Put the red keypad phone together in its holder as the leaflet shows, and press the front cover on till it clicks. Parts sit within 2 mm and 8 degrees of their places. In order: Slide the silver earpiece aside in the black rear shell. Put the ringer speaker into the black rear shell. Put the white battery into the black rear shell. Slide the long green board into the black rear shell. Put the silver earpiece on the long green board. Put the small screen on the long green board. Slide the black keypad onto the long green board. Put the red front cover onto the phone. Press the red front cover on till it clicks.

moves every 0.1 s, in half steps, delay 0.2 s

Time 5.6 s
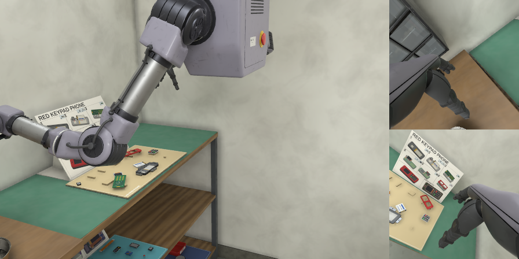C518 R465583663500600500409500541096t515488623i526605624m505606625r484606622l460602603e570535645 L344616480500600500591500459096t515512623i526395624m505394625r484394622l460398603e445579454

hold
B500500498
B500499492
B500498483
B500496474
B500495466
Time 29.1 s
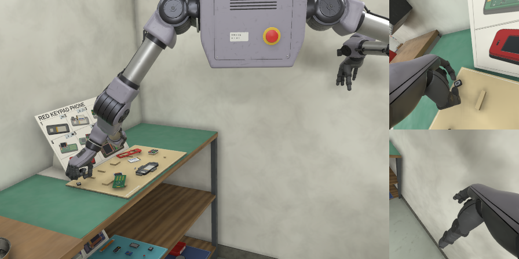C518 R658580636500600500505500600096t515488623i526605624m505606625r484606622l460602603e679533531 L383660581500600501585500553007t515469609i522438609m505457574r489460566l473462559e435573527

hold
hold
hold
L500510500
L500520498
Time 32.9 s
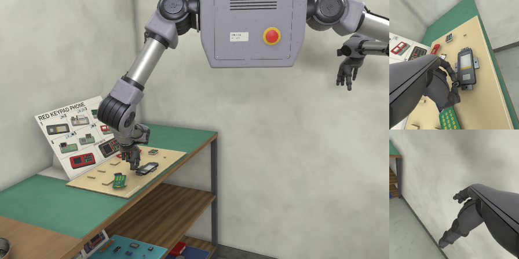C518 R658580636500600500505500600096t515488623i526605624m505606625r484606622l460602603e679533531 L435659605498600493495493400003t516467608i522442610m505456566r488459560l473461554e442573511

L515514509498520498500
L506508503
L502504500500502500500
hold
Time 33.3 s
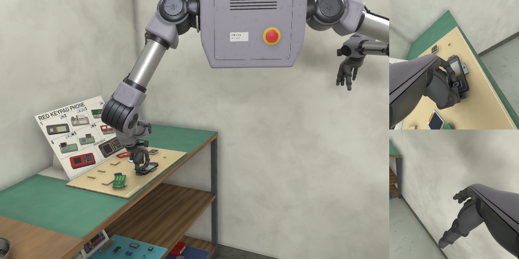C518 R658580636500600500505500600096t515488623i526605624m505606625r484606622l460602603e679533531 L440662607497600493473493404003t516467608i522442610m505456566r488459560l473461554e443575516

hold
L500502502502498496500
L500506502501498494500
L500508500
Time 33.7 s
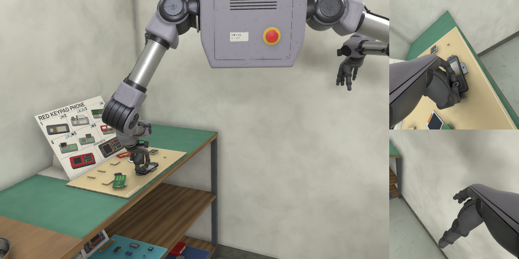C518 R658580636500600500505500600096t515488623i526605624m505606625r484606622l460602603e679533531 L441662607497600494473493404003t516467608i522442610m505456566r488459560l473461554e443576516

L500506500
L500504500
Lt500497499r500500499l500500499
hold
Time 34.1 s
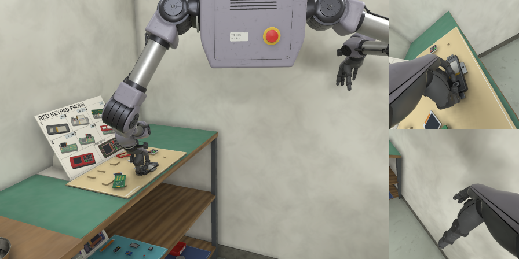C518 R658580636500600500505500600096t515488623i526605624m505606625r484606622l460602603e679533531 L441663608499600494474494404003t516467608i522442610m505456566r488459560l473461554e443576517

hold
L500500500t500498499i500502499
Lt501500500i500500501r500500501l500500501
Lt500501500i500499500
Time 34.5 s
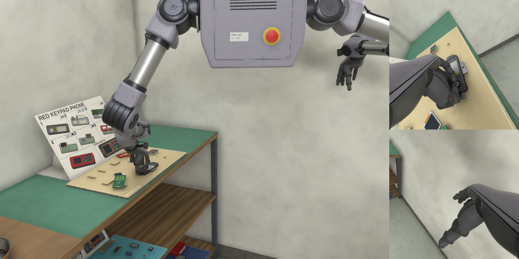C518 R658580636500600500505500600096t515488623i526605624m505606625r484606622l460602603e679533531 L441663608499600494474494404003t515467608i522442610m505456566r488459559l473461553e443576517

hold
Lt500502500i500499499
L500498498i500499500
L500486498
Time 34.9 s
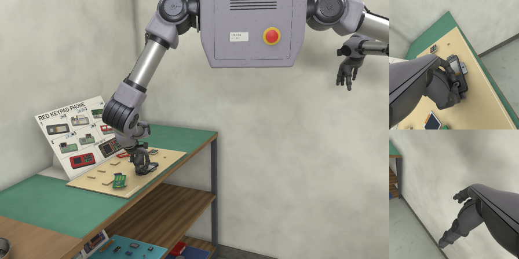C518 R658580636500600500505500600096t515488623i526605624m505606625r484606622l460602603e679533531 L441663608499600494474494404003t516467608i522441610m505456566r488459560l473461554e443576517

L500476500i500498500m500500502r500500501l500500501
L500482500t500499500i500499500m500500505r500501504l500501503
Lm500500506r500501505l500501504
Lm500500505r500501504
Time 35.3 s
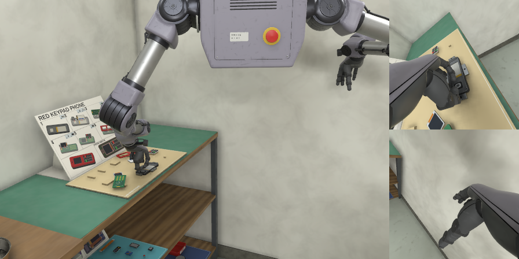C518 R658580636500600500505500600096t515488623i526605624m505606625r484606622l460602603e679533531 L441660608499600494474494404006t516469608i522440610m505457567r488459560l473461555e442574516

Ll500500502
L498500504t500502500i500498500m500500502r500500501
L495496513500506500500t500505500i501495500r500500501l500500501
L488494525502512500500t500509500i501491500
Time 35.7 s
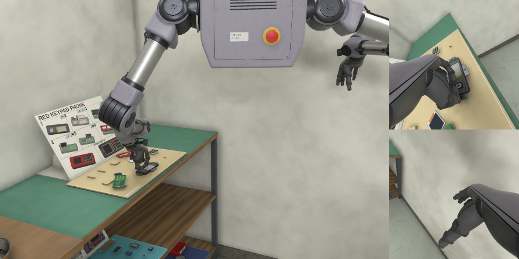C518 R658580636500600500505500600096t515488623i526605624m505606625r484606622l460602603e679533531 L441660608499600494474494404005t516468608i522439610m505457573r489460565l473462559e441574515

L482494540502518500500t500511501i501490500
L475496555502524500500t500511500i501489500
L469496571504532500500t500510502i501490502
L466498580504536500500t500507502
